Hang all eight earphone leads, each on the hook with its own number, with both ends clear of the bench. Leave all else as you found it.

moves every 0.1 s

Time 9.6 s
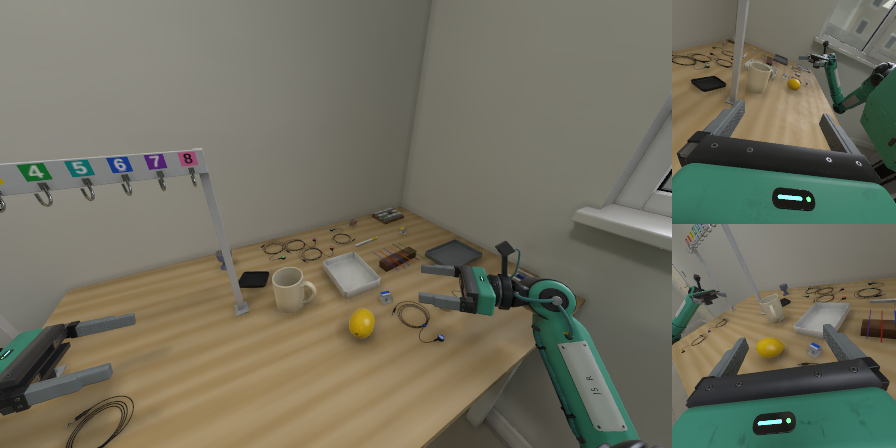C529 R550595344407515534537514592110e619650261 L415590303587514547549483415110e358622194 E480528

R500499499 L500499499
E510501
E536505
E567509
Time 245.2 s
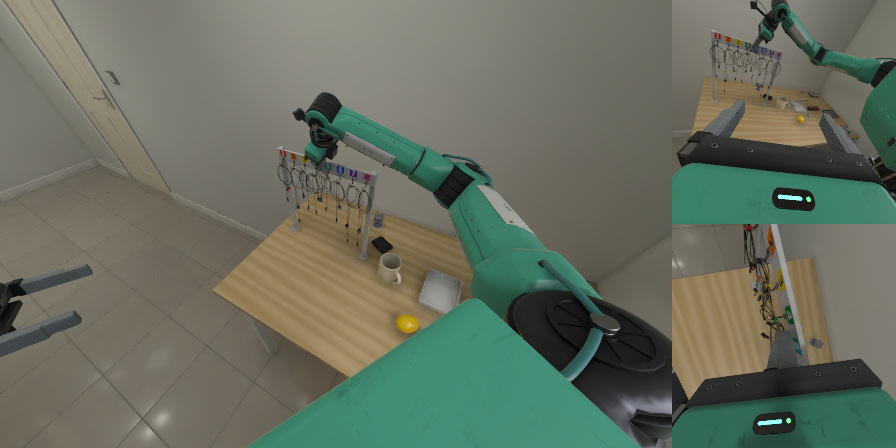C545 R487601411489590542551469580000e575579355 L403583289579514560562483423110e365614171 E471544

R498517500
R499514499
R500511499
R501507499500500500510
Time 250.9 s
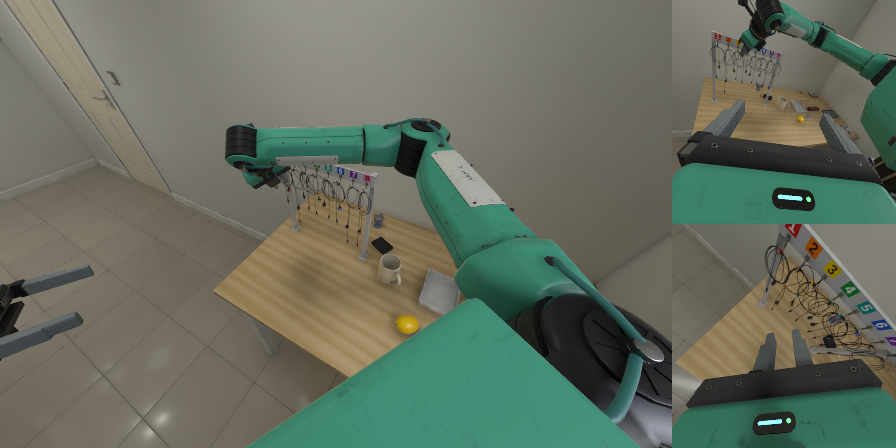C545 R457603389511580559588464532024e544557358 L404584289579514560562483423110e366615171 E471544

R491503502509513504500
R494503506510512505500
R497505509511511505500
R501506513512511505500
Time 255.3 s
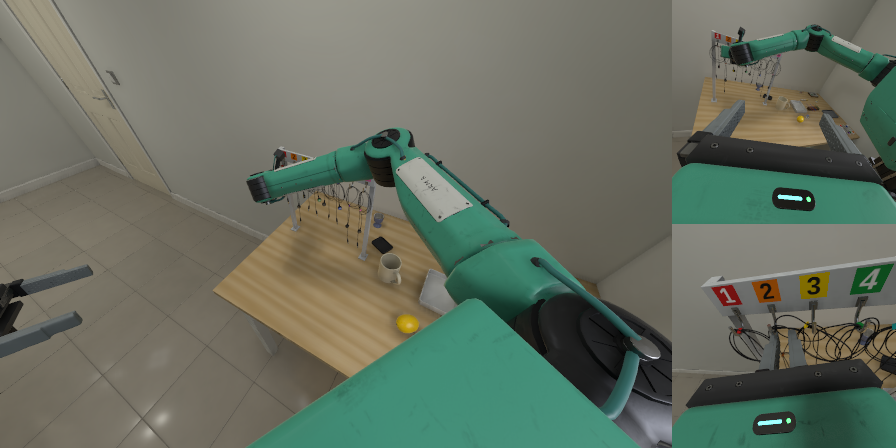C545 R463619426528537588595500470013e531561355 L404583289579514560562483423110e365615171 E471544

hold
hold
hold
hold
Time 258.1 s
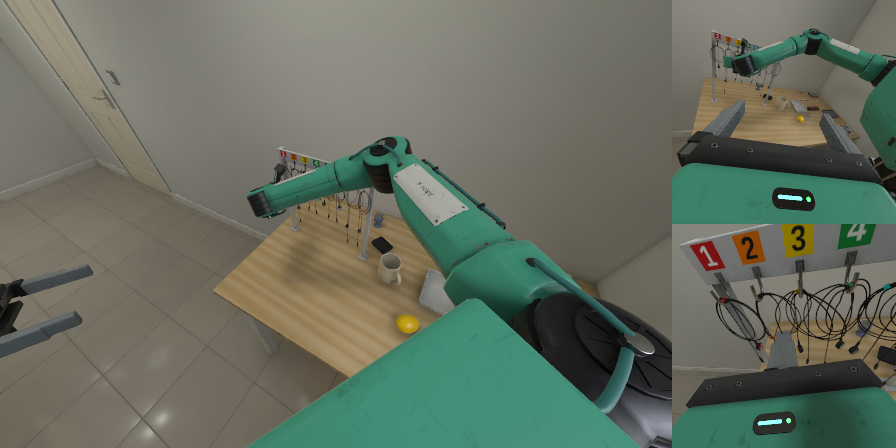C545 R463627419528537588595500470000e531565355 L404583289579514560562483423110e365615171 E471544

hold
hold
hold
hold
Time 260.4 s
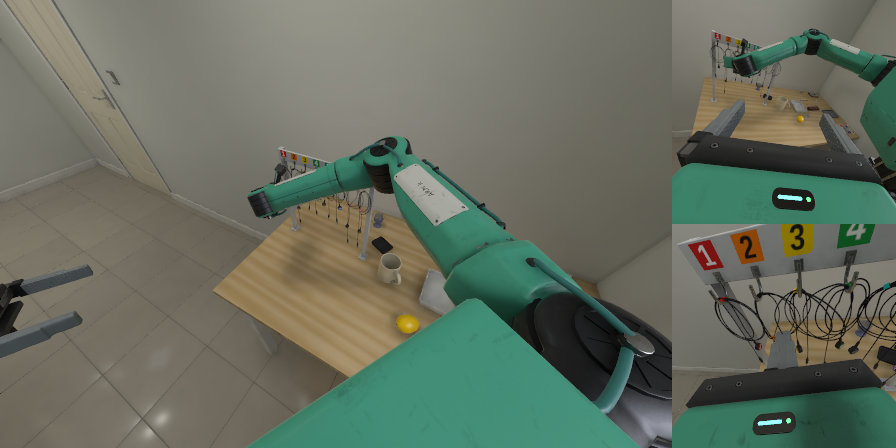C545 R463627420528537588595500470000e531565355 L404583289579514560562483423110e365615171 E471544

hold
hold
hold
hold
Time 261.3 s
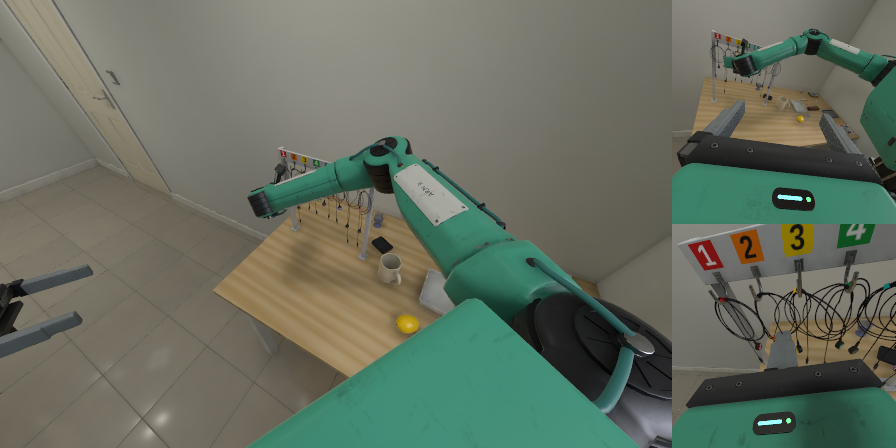C545 R463627420528537588595500470000e531565355 L404583289579514560562483423110e365615171 E471544

hold
hold
hold
hold
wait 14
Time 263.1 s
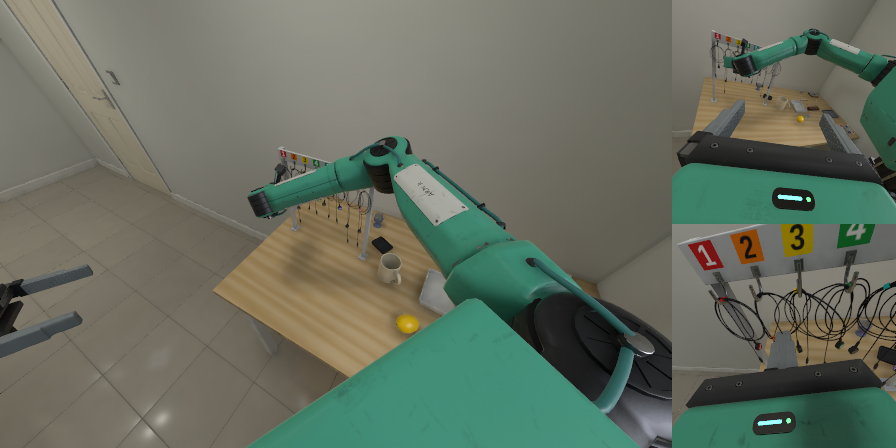C545 R463627420528537588595500470000e531565355 L404583289579514560562483423110e365615171 E471544

R501499499500500500514
hold
hold
hold
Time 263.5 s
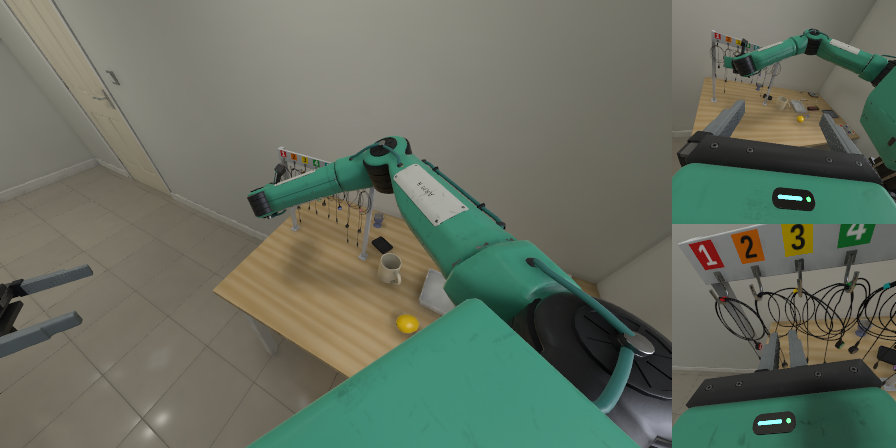C545 R463627419528537588595500470014e531565355 L404583289579514560562483423110e365615171 E471544

hold
R501499496
R499499492
R497499487
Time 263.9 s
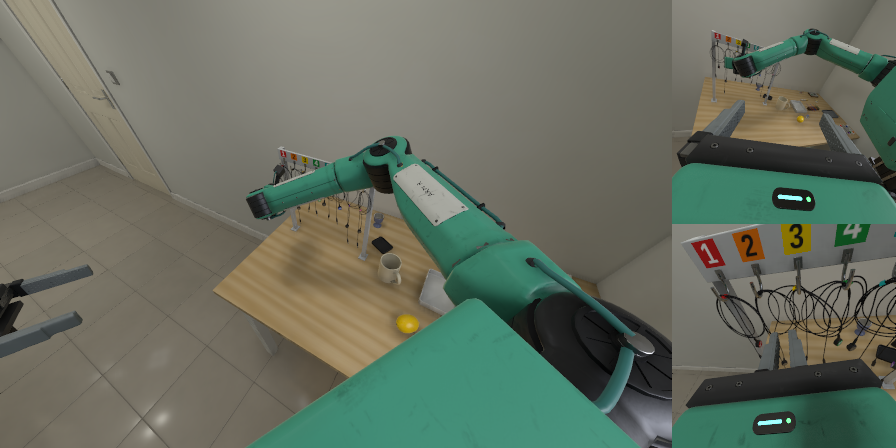C545 R463627417528537588595500470014e531565355 L404583289579514560562483423110e365615171 E471544

R495499481
R494498476
R493497471500499500540e490494498
R491496465500499500540e484486496 Le499500503
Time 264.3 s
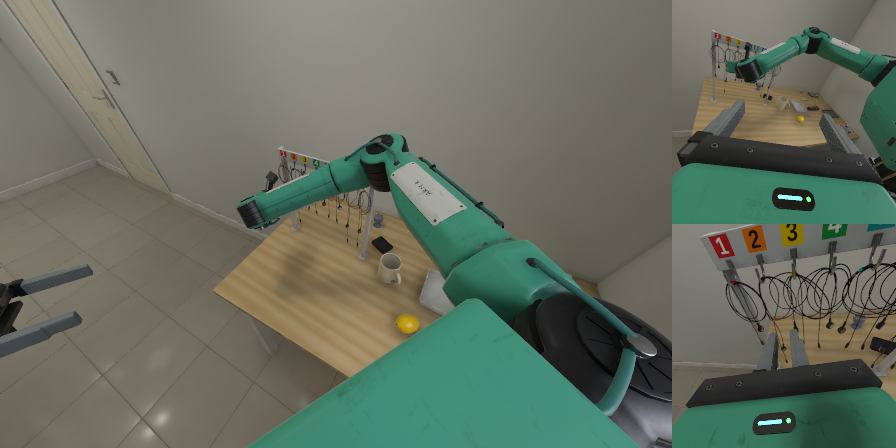C545 R459626406527537589596500471029e529564355 L404583289579514560562483423110e365614171 E471544

R490496461500500500540e483489495
R489495458500501500520e481492494
R490496457e478486492
R490495459e476488491
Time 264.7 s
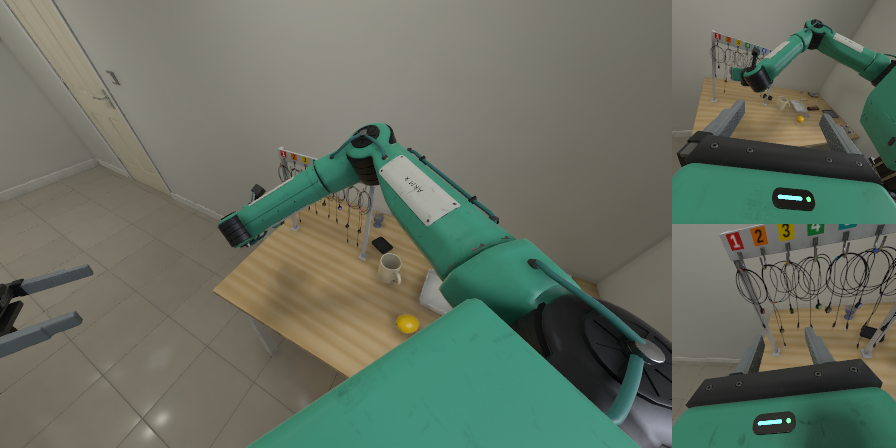C545 R454625387527537589596500471059e521558352 L404583289579514560562483423110e365614171 E471544

R491496464e478491491
R495496475e485490493
R498497485e489494495
R500499494e494497497
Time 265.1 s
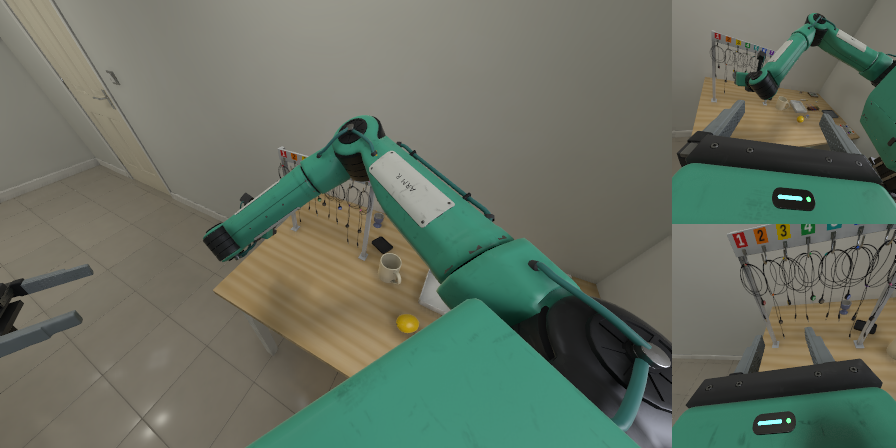C545 R452623378528537588595499470059e515554349 L404583289579514560562483423110e365614171 E471544

hold
hold
hold
hold
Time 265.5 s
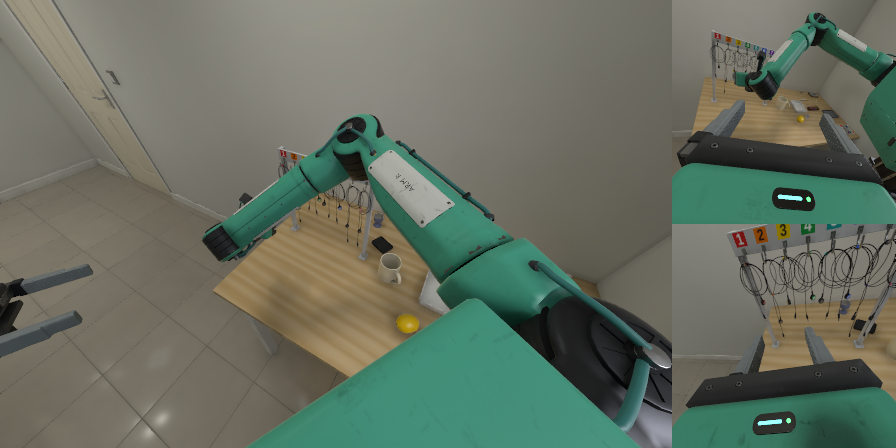C545 R452623378528538588595499470059e514553349 L404583289579514560562483423110e365614171 E471544

hold
hold
hold
hold
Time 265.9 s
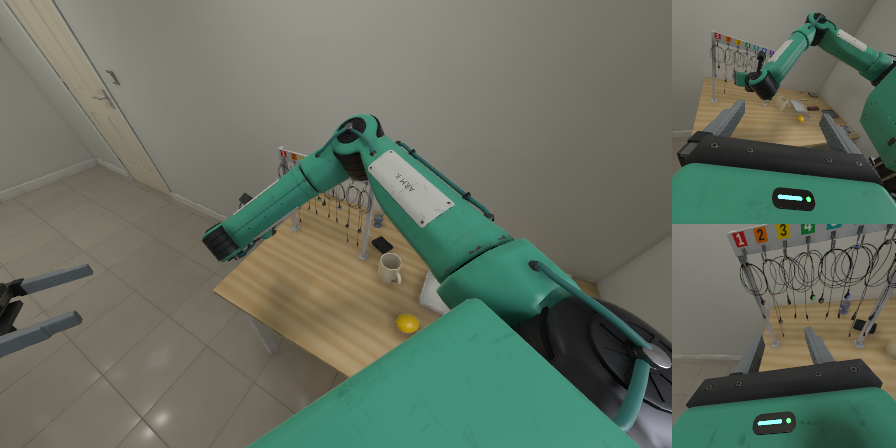C545 R452623378528538588595499470059e514553349 L404583289579514560562483423110e365614171 E471544

done
